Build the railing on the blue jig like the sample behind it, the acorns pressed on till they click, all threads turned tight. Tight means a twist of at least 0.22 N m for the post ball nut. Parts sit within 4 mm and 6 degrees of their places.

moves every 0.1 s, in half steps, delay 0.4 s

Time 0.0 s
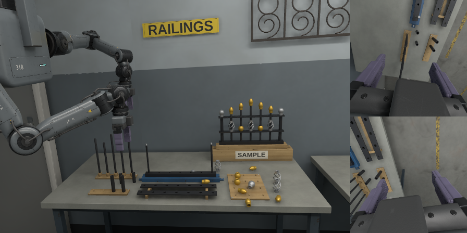C513 R442582514500600500488500401094e373552462 L431566611500600500488500401094e379466652

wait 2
Re512498489
Re519496482
Re521496481
Re520496485
hold
Re509498495
hold
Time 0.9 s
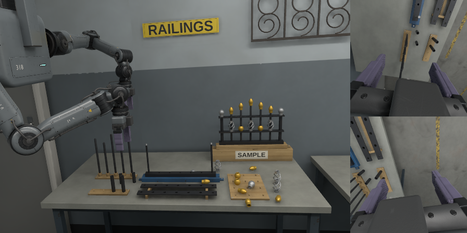C513 R442582514500600500488500401094e375552460 L431566611500600500488500401094e379466652

hold
hold
B500500501
B502499505
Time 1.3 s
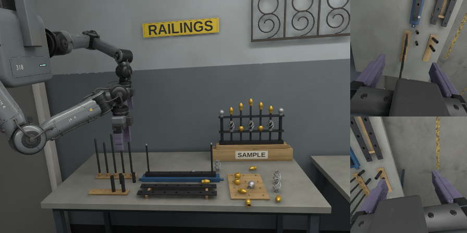C513 R442582514500600500488500401094e378551458 L431566611500600500488500401094e379466652

B504497511
B506495517
B509493523
B511491529
B513490534
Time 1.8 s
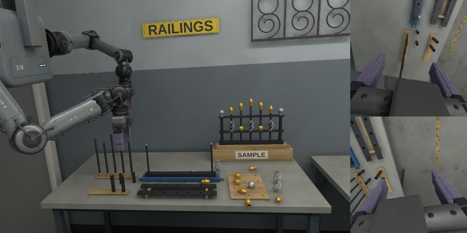C513 R442582514500600500489500401094e379551458 L430566612500600500489500401094e378466652

B515489539
B517488545
B519486550
B521485555
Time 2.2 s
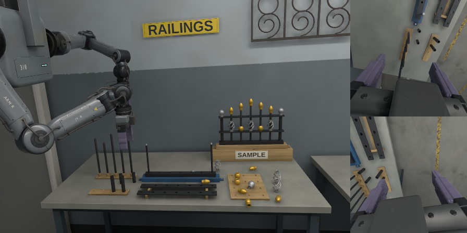C513 R445582518500600500496500400094e385551457 L427566614500600500496500400094e372466651

B523484559
B525482563
B526481567
B527481571
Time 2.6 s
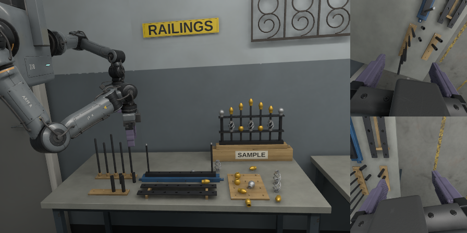C513 R450582525500600500509500400094e399551457 L419566618500600500509500400094e359466647

B529481574
B530480576
B531479578
B531478581
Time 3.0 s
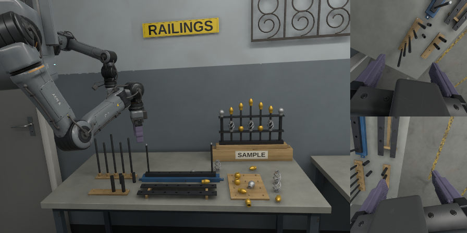C513 R455582537500600500528500404094e418551460 L407566621500600500528500404094e343466639

B532478583
B533478584
B533478584
B533477584
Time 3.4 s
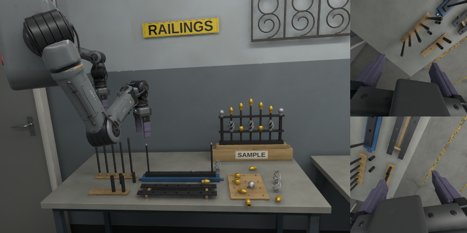C513 R458582552500600500549500413094e440551468 L391566623500600500549500413094e325466625

B533477584
B533478584
B532478583
B532478581
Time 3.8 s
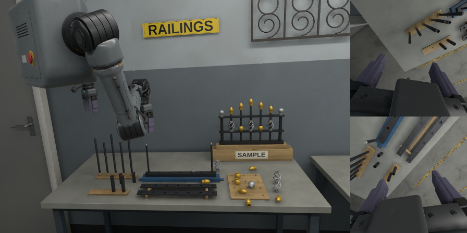C513 R457582569500600500570500428094e461551483 L374566621500600500570500429094e310466606

B531479579
B530480576
B529480574
B527481571
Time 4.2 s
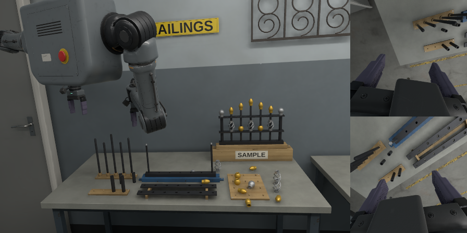C513 R452582585500600500586500449094e477551503 L359566614500600500586500449094e300466583

B526482568
B525482564
B523483560
B521485555
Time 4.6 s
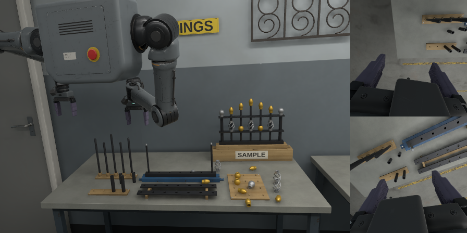C513 R444582598500600500596500470094e488551524 L346566604500600500596500470094e297466560

B519486551
B517487546
B516489540
B514490535
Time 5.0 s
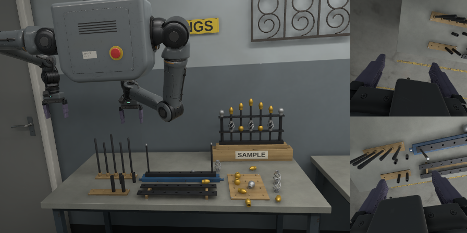C513 R435582607500600500599500490094e492551544 L338566594500600500599500490094e298466541

B511492529
B508493524
B506495518
B505496512
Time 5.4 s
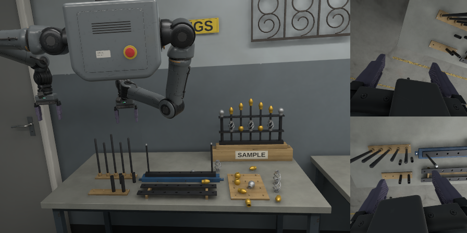C513 R427582612500600500600500504094e493551558 L333566586500600500600500504094e301466528

B503498506
hold
hold
hold
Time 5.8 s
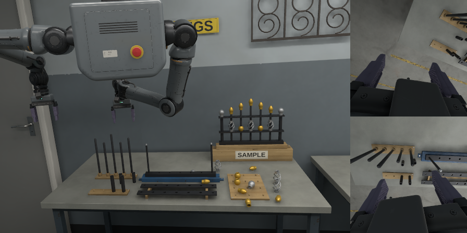C513 R423582615500600500599500512094e493551566 L331566581500600500599500512094e303466521

hold
hold
R503504505503500500500
R513512518508500499500
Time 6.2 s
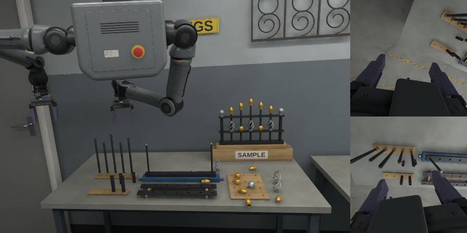C513 R422582615500600500599500513094e492551567 L331566580500600500599500513094e304466520

R526522538515500497500
R538530555525500494500
R548536569531500494500e554504512
R560542579535498495500e567504509
R567542586538496497500
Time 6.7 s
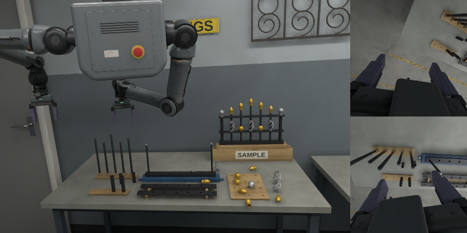C513 R423583617500600503599499513094e494552567 L331566581500600500599500513094e304466520

R573538591541492500500
R576536588540486501500e597486516
R579534581537482501500e603478515
R581530572533480503500e604472514
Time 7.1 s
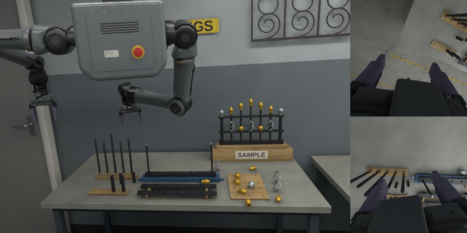C513 R433591632505597524599492512094e505552570 L331566581500600500599500513094e304466520

R580530556528478507500e603466508
R580530541521476509500e602460504
R580526528513474510500e596454502
R577524513505476509500e585454499
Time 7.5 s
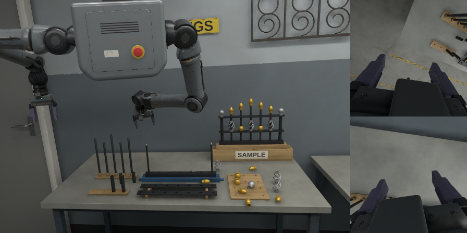C513 R448598649502587549598488517094e526549574 L331566581500600500599500513094e304466520

R574522500500478510500e577452497
R569522491495482509500e567454497
R563516489494486508500e555458495
R552512485494488508500e543466494
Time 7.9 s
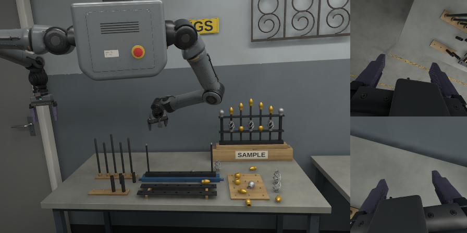C513 R468605661486576564594489534094e547541576 L331566581500600500599500513094e304466520

R540508485493492505500e532472495
R526506490496494502500e520482498
R512502497
R506500499499500502500
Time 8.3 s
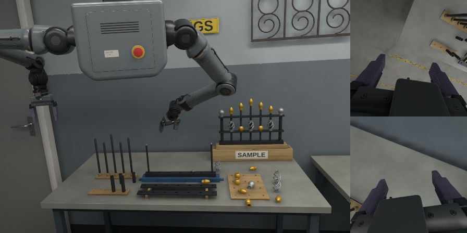C513 R483610659472575560589496546094e562531575 L331566581500600500599500513094e304466520

R500500500
hold
hold
hold
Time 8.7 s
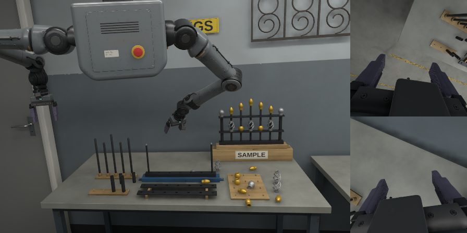C513 R489611657468576556586499551094e567527574 L331566581500600500599500513094e304466520

hold
L503502500501502498500
L512508502501508496500
L526516506502516491500
L541524510504524485500
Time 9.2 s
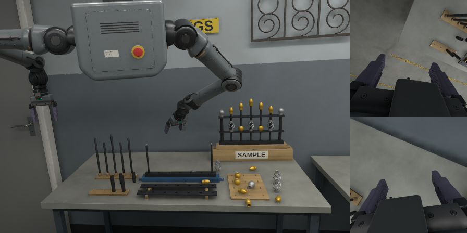C513 R489611657467576556586500550094e567527574 L331566581500600500599500513094e304466520

L555532511506534482500
L570536515509542479500
L585538519513548474500e503568505
L595538522517554472500
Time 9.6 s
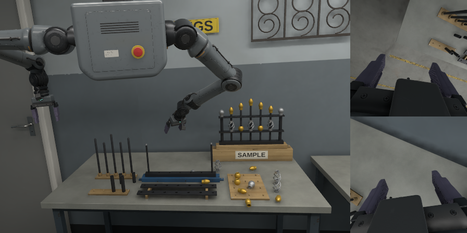C513 R489611657467576556586500550094e567527574 L334568581504600501600496507094e304468520

L605532525522558472500
L615530525528560471500e514570514
L620522526532560472500e518568519
L618514525534558473500e521568522
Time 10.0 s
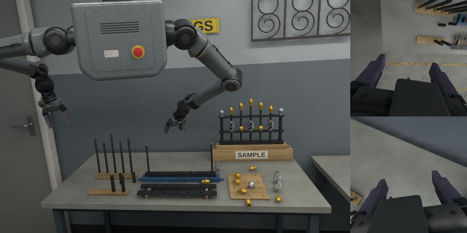C513 R489611657467576556586500550094e567527574 L349576584520598504595481476094e304481520

L617508524536554475500e524566521
L611502521536550477500e525560523
L602498517533546481500e524552524
L588494514532538482500
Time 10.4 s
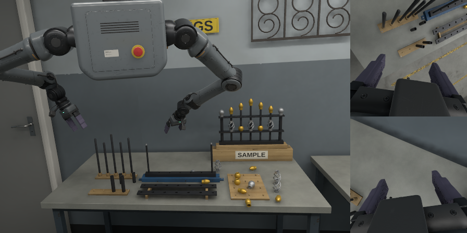C513 R489611657467576556586500550094e567526574 L373582590543590508569473433094e307497524

L571494510527530486500
L552494505520522491500
L535494505513514493500
L516498502507506498500
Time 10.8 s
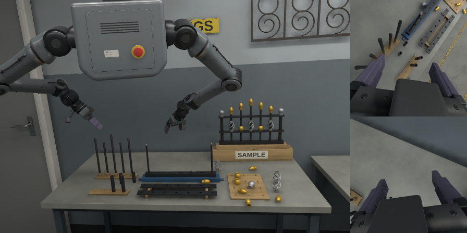C513 R489611657467576556586500550094e567527574 L395583594560580510537483409094e313511529

hold
L500500500500500500500
hold
hold
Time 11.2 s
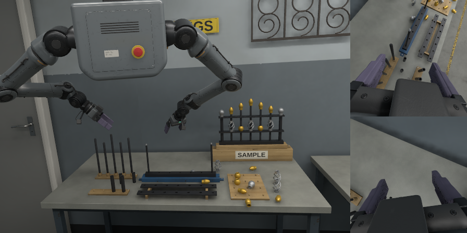C513 R489611657467576556586500550094e567527574 L410581596570571510515499401094e317517532

R500504500 L498504499
R500518500e500516500 L498518499e497512500
R500534500e500534500 L500534500e497530500
R500544500e500544500 L500544500e500542500
R500546500e497544500 L500548500e501544498
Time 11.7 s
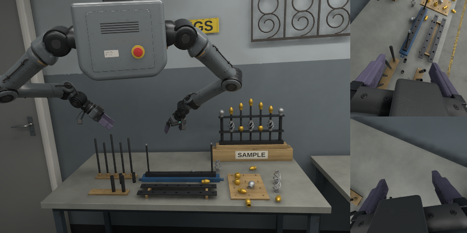C513 R489611657467576556586500550094e567527574 L411581596570571510514500401094e317518532

R500546500e497542500 L500546500e501542498
R500536500e502538501 L500534500e498538499
R500518500e507526501 L500518500e497526500
hold
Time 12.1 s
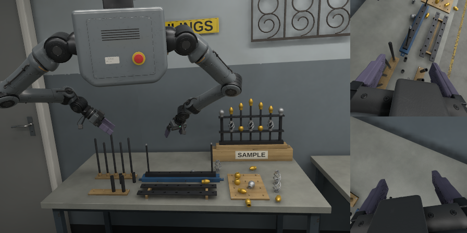C513 R489619657467576556586500550094e566533574 L410590596570571510514500401094e317523532

hold
hold
hold
L500514500500500500460
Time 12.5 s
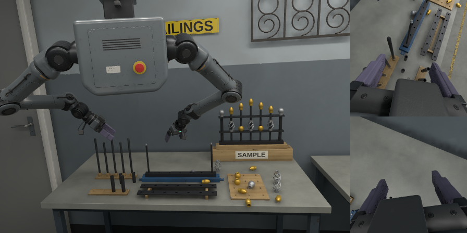C513 R489625657467576556586500550094e567541574 L410596596570571510514500401094e317531532

L500528500500498500460
L500552497500492500460
L498572496500488500500
L497586498500486500500
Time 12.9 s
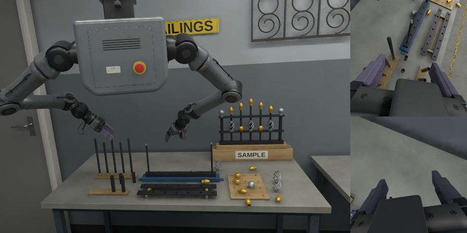C513 R489625657467576556586500550094e567541574 L410596596570571510514500401094e316531532

L497590498502484501460
L497592498502482501473
L497592498500482500500
L497592498500484500500
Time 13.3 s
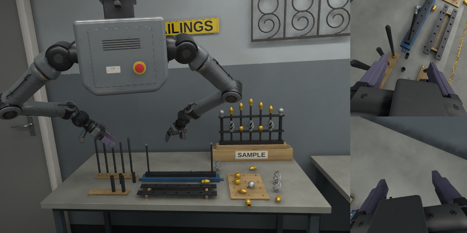C513 R489625657467576556586500550094e567541574 L410609596569571514520500402077e319535530

L498588499500484500500
L501580498500488500500
L503570500500494500500
L506548502
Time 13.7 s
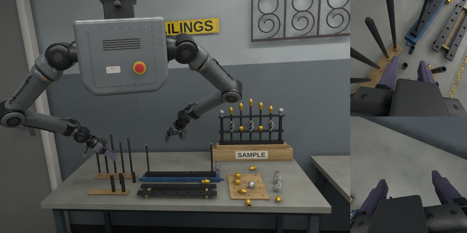C513 R489625657467576556586500550094e567541574 L410629595567571523532500405043e324543526

L506528505502498501500
L503512502
hold
hold
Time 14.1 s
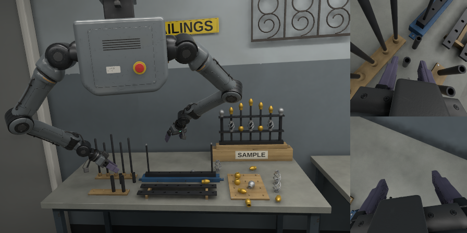C513 R489625657467576556586500550094e567541574 L410646595565571527539499408043e332551524

L503514502
L508530503
L512540504
L513542506
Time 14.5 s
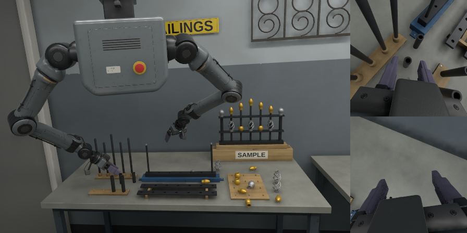C513 R489625657467576556586500550094e567541574 L411648595565571528539500408043e334553525

L509534505
L506524502
L502512501
hold
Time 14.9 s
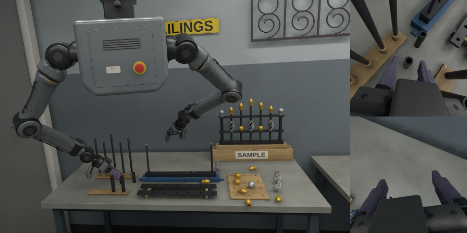C513 R489625657467576556586500550094e567541574 L413655596565571528539500408043e338556527

L500500500
hold
L501500498500500500460
L500500500500500500460
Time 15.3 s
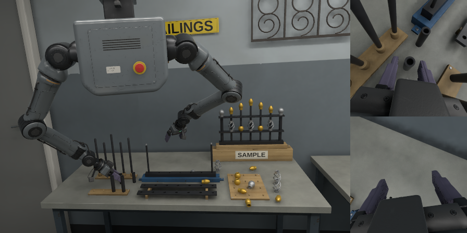C513 R489625657467576556586500550094e567541574 L414659597565571528539500408043e342558529

L500500500500500500460
hold
hold
L500500500500500500467
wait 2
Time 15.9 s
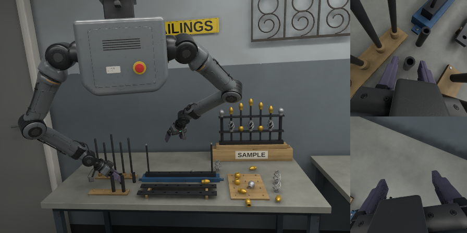C513 R489625657467576556586500550094e567541574 L414659597565571528539500408041e342558529

L500498500
L500488500
L500474500
L504458501
L513442503
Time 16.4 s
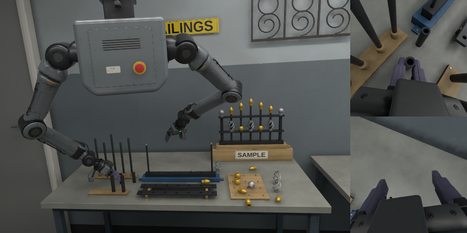C513 R489625657467576556586500550094e567541574 L414659597565571528539500408018e342558529

L531426506
L545418508
L555416508
L559418509
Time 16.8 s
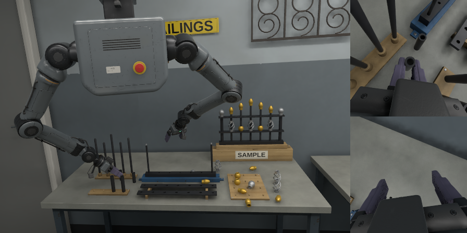C513 R489625657467576556586500550094e567541574 L415652597565571528539500408018e339556527

L561418513
L561418513e507504523
L563420511e510506529
L561420510
